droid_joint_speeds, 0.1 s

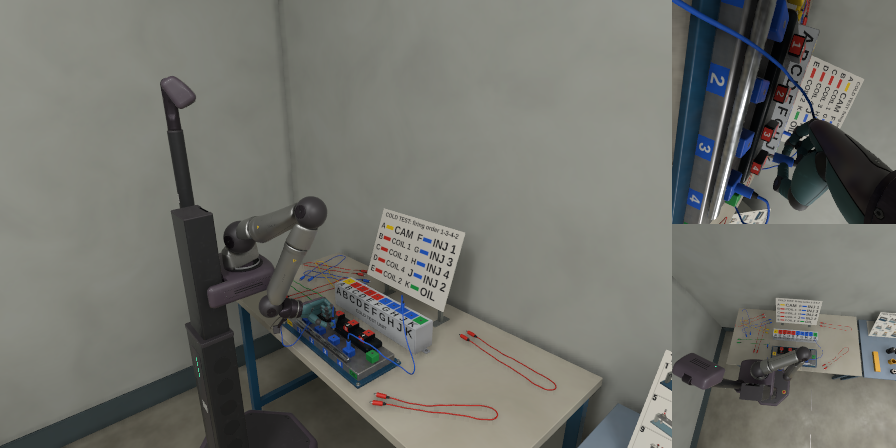R joints 71 67 -19 133 -60 -96 -83, 236 -316 122, 45 -80 -40, 87 49 0, 2, tips 17 34 106, 19 57 108, 6 45 63, -10 43 56, -22 42 51. Torso joints 803. Base. Camera -485 -1314 903, 56 76 -32, 79 -61 -4

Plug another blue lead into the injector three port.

[0.00, 0.03, 0.01, -0.03, 0.01, 0.00, 0.00, 1.00, 0.000, 0.000, 0.000, 0.000, 0.000, 0.000, 0.000, 0.000, 0.000, 0.000, 0.000, 0.000, 0.000, 0.000, 0.000, 0.000, 0.000, 0.000, 0.00]
